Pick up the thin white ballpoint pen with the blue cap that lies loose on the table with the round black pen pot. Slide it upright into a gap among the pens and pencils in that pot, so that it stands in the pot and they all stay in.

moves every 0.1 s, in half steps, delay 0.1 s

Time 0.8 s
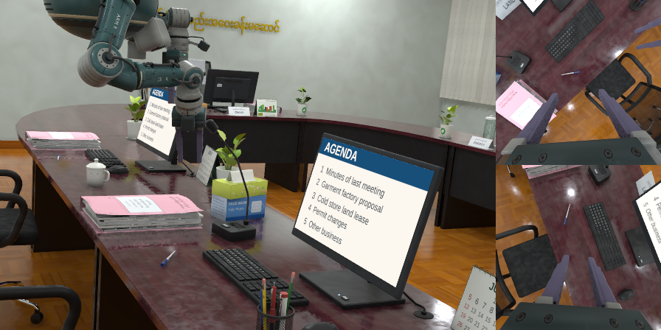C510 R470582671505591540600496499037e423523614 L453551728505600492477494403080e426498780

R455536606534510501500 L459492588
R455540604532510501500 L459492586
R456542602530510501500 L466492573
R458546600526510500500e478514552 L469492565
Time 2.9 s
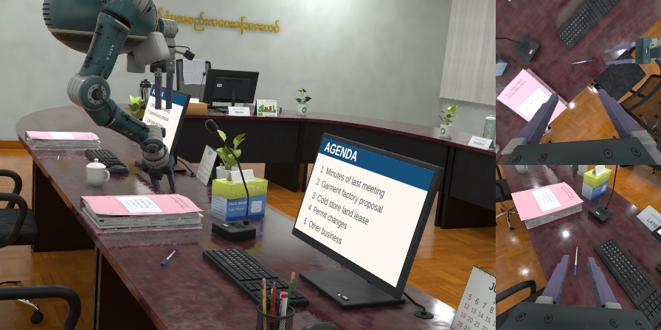C510 R452613714512570570599500484037e411540639 L442560752505600493477494403080e400500796

R500546498e498546500 L500546500e500546500
R500544500e498546500 L500544500e500544500
R498544500e498546500 L500544500e500546500
R498548500e500548500 L500546500e500548500
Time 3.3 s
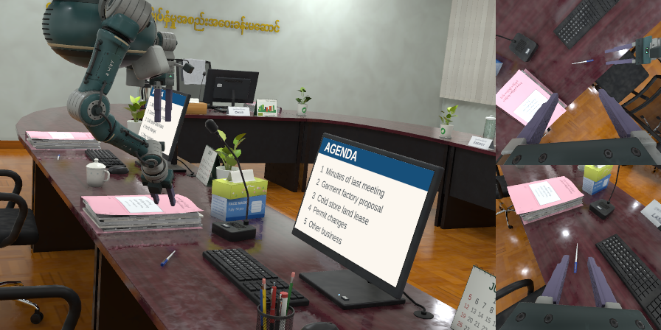C510 R452622714512570570599500484037e412549639 L442569752505600493477494403080e400509796

R500550500e500548500 L500550500e500550500
R500548500e500548500 L500546500e500548500
R500546500e500546500 L500546500e500546500
R500546500e500546500 L500546500e500546500
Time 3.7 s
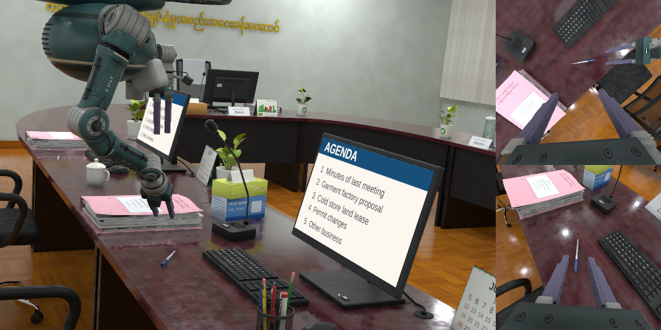C510 R452633714512570570599500484037e412560639 L442579752505600493477494403080e400520796

R500544498e498546500 L500546500e500546500
R500546500e500546500 L500546500e500546500
R500546500e500546500 L500544500e500544500
R500546500e500546500 L500546500e500546500
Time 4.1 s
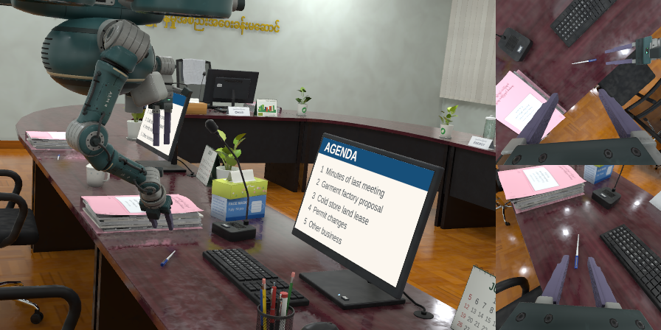C510 R452641714512570570599500484037e411567639 L442587752505600493477494403080e400527796

R500546500e500546500 L500546500e500546500
R500544500e498546500 L500546500e500546500
R500542500e498546500 L500542500e500544500
R500538500e496544498 L500536500e500542502
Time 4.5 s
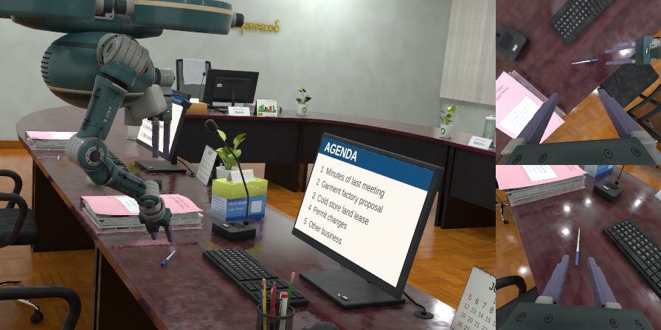C510 R452649714512570570599500484037e412576639 L442596752505600493477494403080e400536796

R500530500e494538499 L500528500e500536502
R500516500e496524498 L500518500
R500506500e498510500
hold
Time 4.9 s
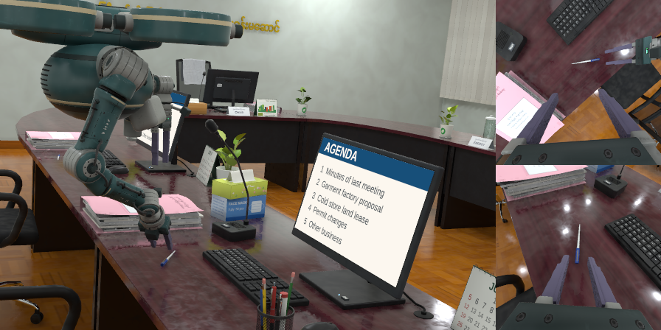C510 R452654714512570570599500484037e411583639 L442601752505600493477494403080e400542796

hold
R503522516
R504542530
R503556538
R502556530 L500500500
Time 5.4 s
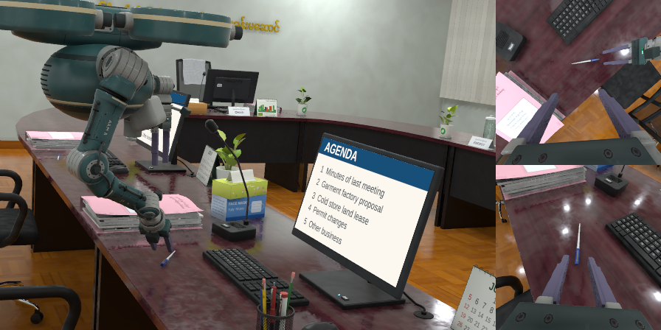C510 R452658716512570570599500484037e413584642 L442601752505600493477494403080e400543796

R502550520
R501540512
R500530504
R500522500
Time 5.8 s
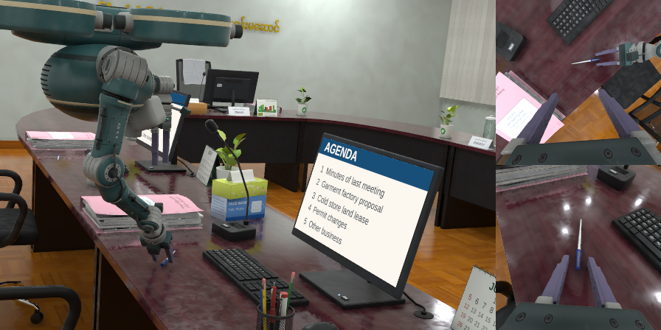C510 R453667721512570570599500484037e421586648 L442601752505600493477494403080e400543796

R502514498
R500502502
R500500502
hold
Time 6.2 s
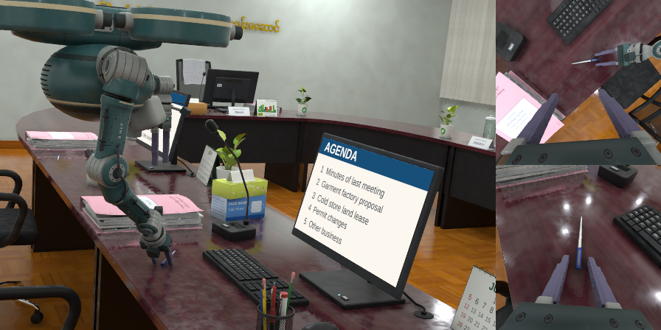C510 R453669721512570570599500484037e422587648 L442601752505600493477494403080e400543796

hold
hold
R500500500500500500464
hold
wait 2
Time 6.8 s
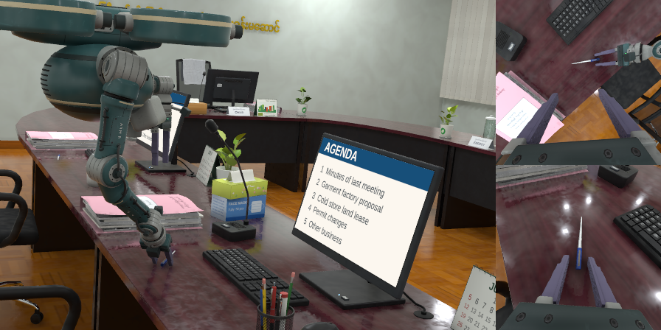C510 R452669721512570570599500484029e422587648 L442601752505600493477494403080e400543796

hold
hold
hold
hold
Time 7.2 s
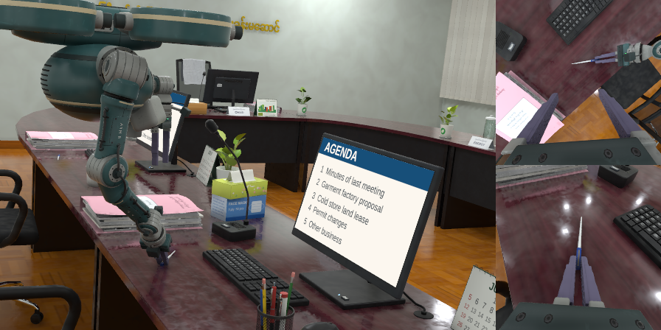C510 R452669721512570570599500484009e422587648 L442601752505600493477494403080e400543796

R500494500
R502472500
R504446498498498498500
R509422489492492495500
R518410478483484489500
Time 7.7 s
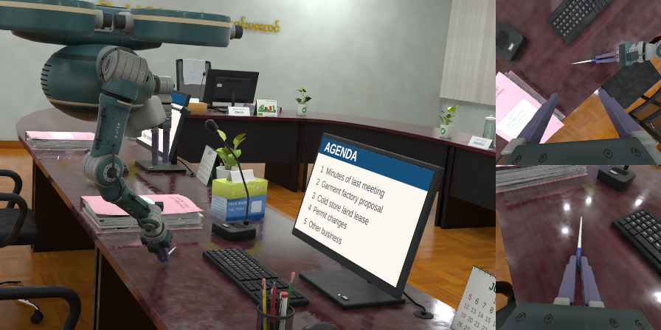C510 R453664721512571570599499484009e418586647 L442601752505600493477494403080e400543796

R529404463477480484500
R538404451472478480500
R543408440470478480500
R551412434470476480500
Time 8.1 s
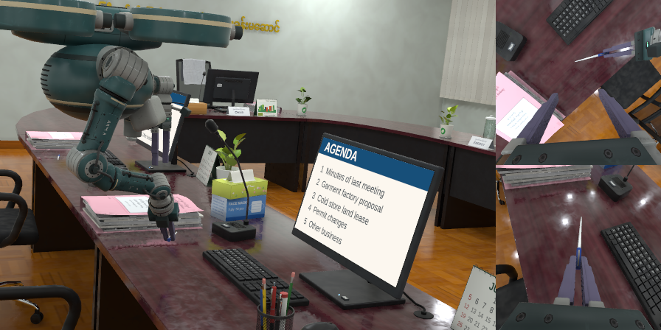C510 R457646715511578561599489496009e411583644 L442601752505600493477494403080e400543796

R554416427470476482500
R558420421470476482500e559510465
R557428417472476482500
R559434413472476482500
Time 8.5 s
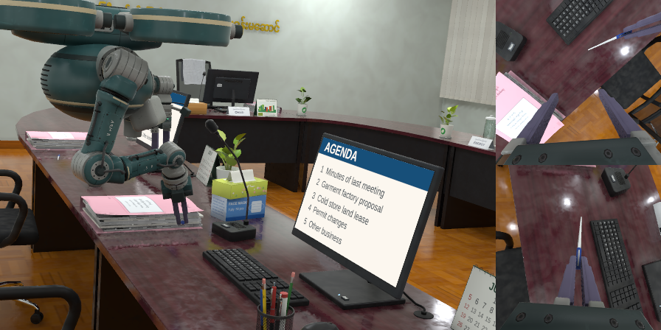C510 R469628699514588545596477516009e420585636 L442601752505600493477494403080e400542796

R559440411473476484500
R560442407473476484500
R560446403473476484500
R560448399472478482500e571468432
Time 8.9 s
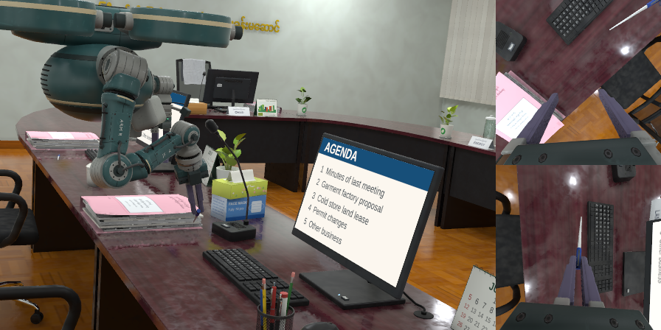C510 R479618684518593533590471532009e430584631 L442601752505600493477494403080e400542796

R560452397472478482500e573446408
R559454395472478482500e565422392
R557456393472478482500e544416402
R555460393472478482500e520424422
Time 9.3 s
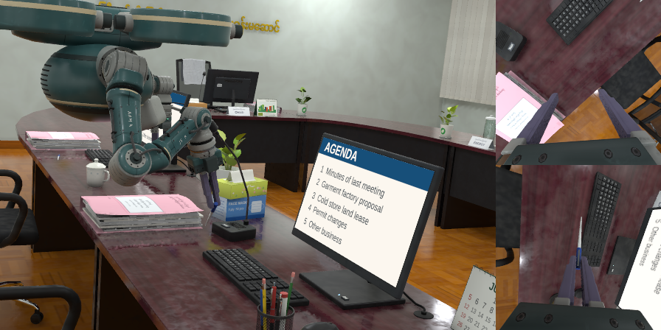C510 R490608664525595519580469550009e443575615 L442601752505600493477494403080e400543796

R553464391472478482500
R551466389470476482500
R549468388470476482500
R547470388468478481500
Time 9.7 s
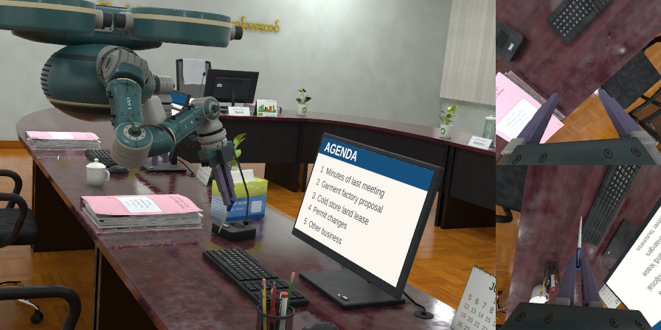C510 R500601644534594506568471567009e443563602 L442601752505600493477494403080e400543796

R545474390468478481500
R541476392468478479500
R536480399470476480500
R532484403470476480500
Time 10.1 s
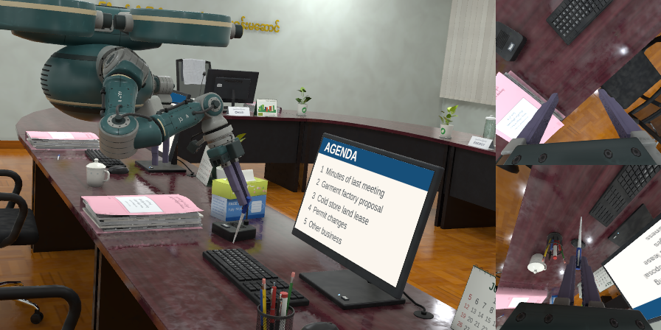C510 R509595623546589495553478582009e437558598 L442601752505600493477494403080e400542796

R528488407468478481500
R525492414468478481500
R518494428470480482500
R513496443477482484500
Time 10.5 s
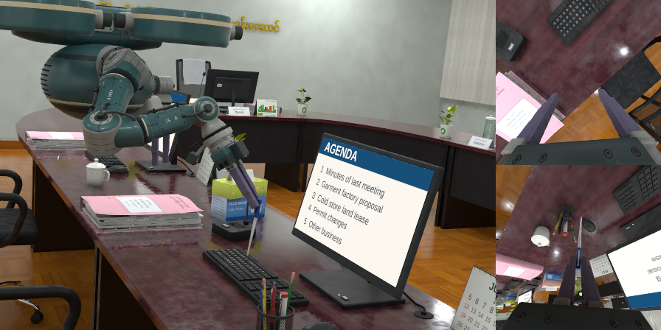C510 R515593606558580486537489592009e429557597 L442601752505600493477494403080e400543796

R511498461483486487500
R508500471487490491500
hold
hold
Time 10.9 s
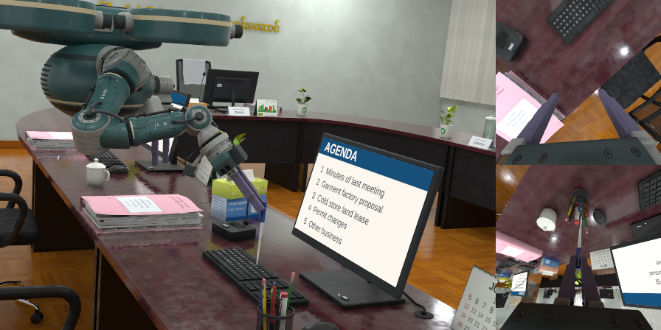C510 R517592597566573483526499596009e424557597 L442601752505600493477494403080e400543796

hold
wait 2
R522500496498500500500
R544502492
R553520492498500498500
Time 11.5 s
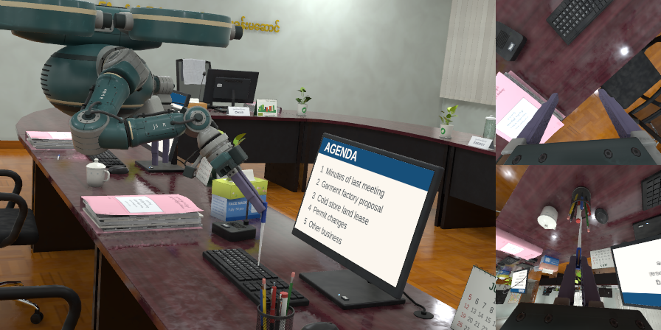C510 R518592596567573482526500597009e424557597 L442601752505600493477494403080e400543796

R544544494
R526566498
R512574499
R500580500
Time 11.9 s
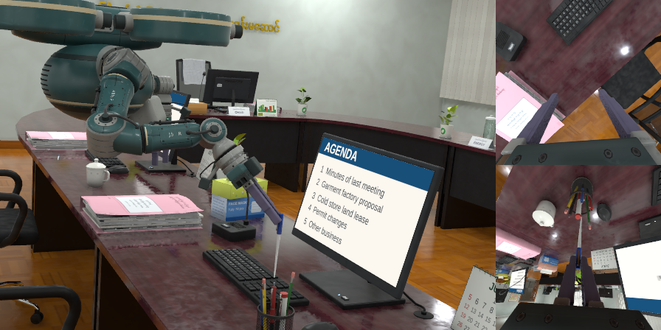C510 R527599595567572481526501597009e432558597 L442601752505600493477494403080e400543796

R498580500
R498580500
R500578500
R498578500
